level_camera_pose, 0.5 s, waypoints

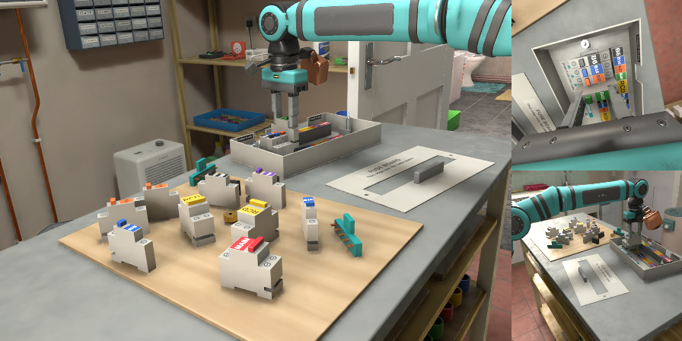R 56 278 1067, 0 100 0, -63 0 77, 42. Base. Camera 377, -2 35 94, 100 6 0
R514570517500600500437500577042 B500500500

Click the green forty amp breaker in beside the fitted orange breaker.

R514580516500600500437500577033
